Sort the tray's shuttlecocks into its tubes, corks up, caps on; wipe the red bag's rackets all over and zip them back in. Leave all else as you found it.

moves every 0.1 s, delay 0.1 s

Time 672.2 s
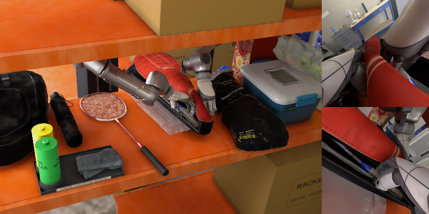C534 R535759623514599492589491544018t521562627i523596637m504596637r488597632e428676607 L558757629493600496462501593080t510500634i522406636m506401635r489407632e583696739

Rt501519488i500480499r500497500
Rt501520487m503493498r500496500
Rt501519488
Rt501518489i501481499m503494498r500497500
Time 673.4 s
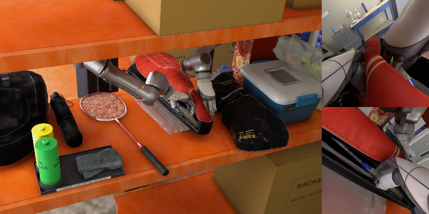C534 R535759623514599492589490544018t521562628i523597636m504596637r488596632e428676607 L558757629493600496462501593080t510500634i522406636m506401635r489407632e583696739

Rt500510494r500497500
Rt500509495i501488500
R502499505t500509496
R502498504t500510495
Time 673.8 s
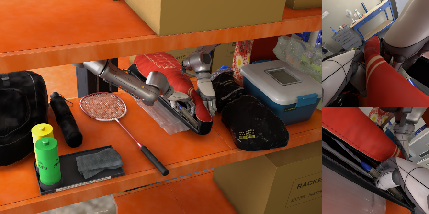C534 R535759623515599492589490544019t521561628i523597636m504595637r488596632e428676607 L558757629493600496462501593080t510500634i522406636m506401635r489407632e583696739

R502498503t500510495
R502498502t500508496i501489500m503498498
R502499501t499507497i501490500
R502499501t499506497
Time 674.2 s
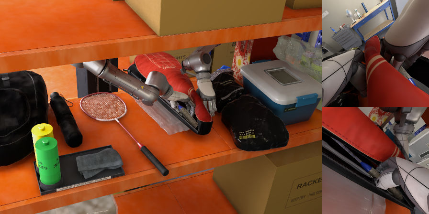C534 R535759623515599492589490544019t521561629i523597636m504596637r488596632e428677607 L558757629493600496462501593080t510499634i522405636m506401635r489407632e583696739

R502499501t499505497i501491500m503499498r500498499
R502499501t499504498
R502499501t499504498i501492500
Rt499506497i501490500r500497500
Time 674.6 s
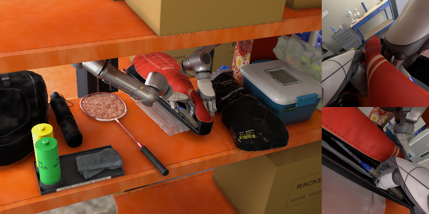C534 R534759622515599492589491545019t521561629i524597636m504596637r489596631e427677607 L558757629493600497462500592080t511499634i522404636m506401635r489407632e583696739

Rt499506497
Rt499506497i500491500
Rt499505498
Rt499505498
Rt499504498i500492500
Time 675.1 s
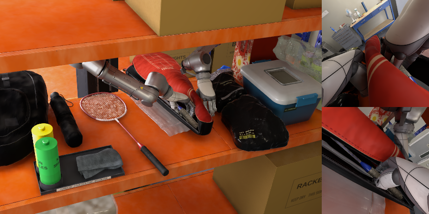C534 R534759621515599492589491545019t521561629i524597636m504596637r489596632e427677607 L558757629493600497462500592079t511499634i522404636m506401635r489407632e583696738

Rt499504498
Rt499501500i501494500r499498500
Rt500509496i500488500m502497499r499497500
Rt502522487i500479499m502492498r499495500
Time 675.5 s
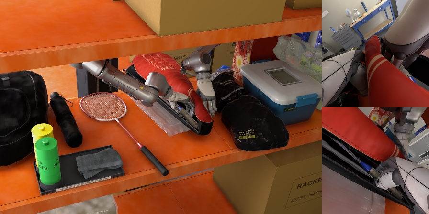C534 R534759621515599492589491545020t521561629i524597636m504596637r489596632e427677607 L558757629493600497462500592079t511499634i522404636m506401635r489407632e583696738

Rt503528481i499474497m502489497r500494500
Rt503528481
Rt503528481
Rt503528481m502489497
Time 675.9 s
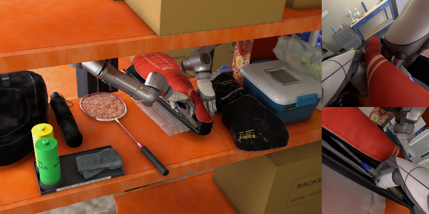C534 R534759621515599492589491545018t521561629i524596636m505595637r489595632e427677607 L558757629493600497462500592079t511499634i522404636m506401635r489407632e583696738

Rt503528481
Rt503528481
Rt503528481
Rt503528481
Rt503528481
Rt503528481
Rt503528481
Rt503528481
Rt503528481
Rt503528480
Rt503528480
Rt503528480
Rt503528481
